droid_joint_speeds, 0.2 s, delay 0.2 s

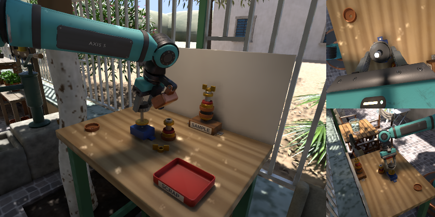R joints -3 -2 102 23 88 69, 605 118 121, -15 39 -91, 93 36 0, 58. Camera 369 -516 366, 42 84 -35, 90 -45 2

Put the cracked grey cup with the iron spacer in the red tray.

[0.03, 0.01, -0.27, 0.01, 0.25, 0.08, 0.58]
